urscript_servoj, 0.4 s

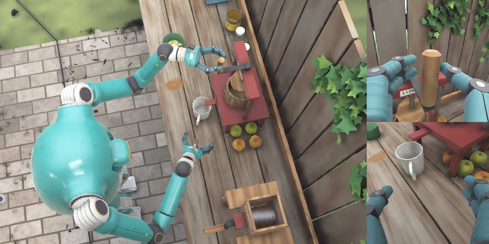R joints 43 26 -41 101 40 -49 92, 512 59 155, 47 68 -56, 82 -57 0, 114, tips 0 -66 145, 12 65 147, -12 65 147. L joints 50 25 18 110 -132 60 -101, 630 245 539, 90 -43 9, -44 -90 1, 36, tips 0 27 146, 12 -26 147, -12 -25 147. Torso joints 473. Camera 340 -515 2024, 6 34 -94, 98 -20 -1
servoj([0.7561, 0.4543, -0.7168, 1.7672, 0.7052, -0.8568, 1.6046]) # right
rq_move(24) # right
set_thumb([0.000, -0.066, 0.145]) # right
set_index([0.012, 0.065, 0.147]) # right
set_middle([-0.012, 0.065, 0.147]) # right
servoj([0.8710, 0.4408, 0.3226, 1.9141, -2.3029, 1.0404, -1.7620]) # left
rq_move(183) # left
set_thumb([0.000, 0.027, 0.146]) # left
set_index([0.012, -0.026, 0.147]) # left
set_middle([-0.012, -0.025, 0.147]) # left
set_torso([0.473])

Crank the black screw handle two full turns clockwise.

servoj([0.7578, 0.4531, -0.7170, 1.7658, 0.7041, -0.8574, 1.6049]) # right
servoj([0.8490, 0.4871, 0.3630, 1.8944, -2.2932, 1.0259, -1.7676]) # left
rq_move(190) # left
set_thumb([0.000, 0.026, 0.145]) # left
set_index([0.012, -0.025, 0.146]) # left
set_middle([-0.012, -0.025, 0.146]) # left
